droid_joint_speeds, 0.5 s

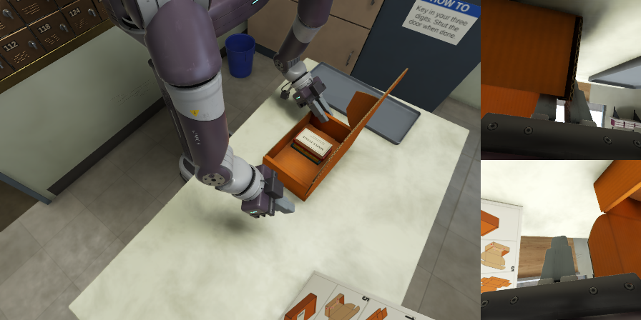R joints 22 55 24 92 -66 -38 12, 526 -241 967, 55 38 -74, -57 82 0, 0. L joints -19 62 64 75 17 -76 8, 414 130 870, 82 1 -57, -1 100 0, 16. Torso joints 888. Base. Camera 591 -453 1519, -36 36 -86, 73 69 -1

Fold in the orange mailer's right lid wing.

[-0.19, 0.06, 0.02, -0.09, 0.20, 0.03, -0.01, 1.00, 0.00, 0.00, 0.00, 0.00, 0.00, 0.00, 0.00, 0.90, 0.000, 0.000, 0.000, 0.000]
